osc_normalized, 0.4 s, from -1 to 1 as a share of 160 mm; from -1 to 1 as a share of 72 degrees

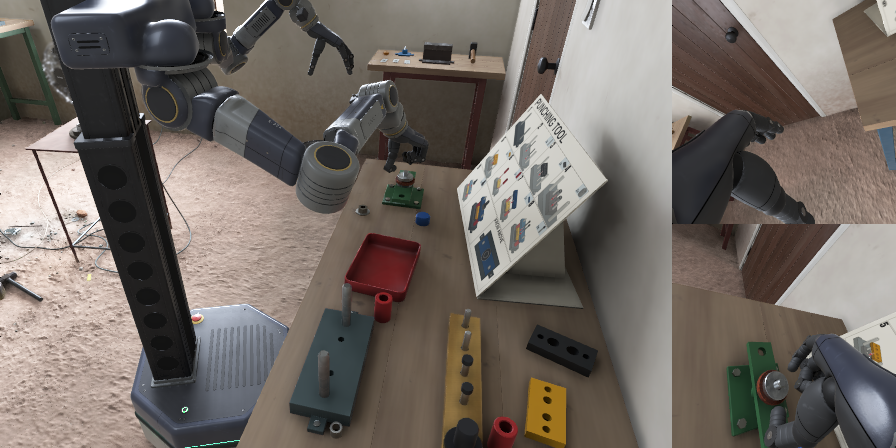R 552 -42 907, -1 0 -100, 87 50 -1, 29, tips 16 17 107, 16 77 107, 6 44 74, -10 40 66, -21 39 60. L 426 337 1052, 0 0 -100, -100 0 0, 96, tips 15 12 123, 21 -106 124, 4 -106 125, -13 -107 122, -28 -104 102. Base. Camera 227 -1031 1425, 13 82 -55, 99 -15 0

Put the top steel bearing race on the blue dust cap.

[0.064, 0.030, -0.154, -0.005, -0.002, -0.034, 0.46, 0.000, 0.013, 0.000, 0.002, -0.014, 0.001, 0.000, 0.000, 0.000, 0.000, 0.000, 0.000, 0.000, 0.000, 0.000, 0.000, 0.002, 0.000, 0.000, 0.000, 0.000, -1.00, 0.000, 0.000, 0.000, 0.000, 0.000, 0.000, 0.000, 0.000, 0.000, 0.000, 0.000, 0.000, 0.000, 0.000, 0.000, 0.000, 0.000, 0.000]
